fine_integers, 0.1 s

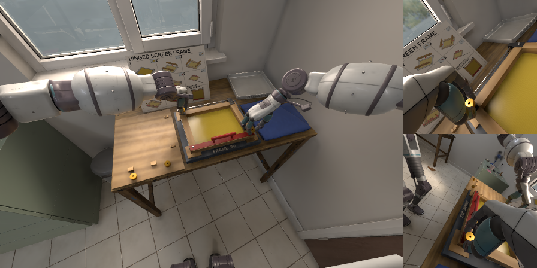R 587 -310 86, 0 0 -100, -7 100 0, 18, tips 22 38 153, 34 77 154, 9 77 154. L 768 12 85, 0 -1 -100, -96 27 0, 17, tips 21 -38 153, 34 -73 155, 9 -77 154. Base. Head -8 54. Camera 185 -10 641, 59 -8 -80, -13 -99 0
58704,-31034,8634,1103,-31392,66,1841,2162,3842,15283,3363,7705,15417,877,7740,15392,76803,1153,8532,18987,-25014,100,1719,2118,-3750,15305,3362,-7349,15470,877,-7669,15425,0,0,0,-1344,9353

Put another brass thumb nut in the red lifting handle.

58625,-30983,8379,1104,-31393,73,347,2265,5257,14879,3262,7110,15205,850,7088,15175,76709,1206,8186,18991,-25009,90,266,2318,-5298,14903,3198,-6553,15196,815,-7050,15131,-1,10,2,-1334,9352
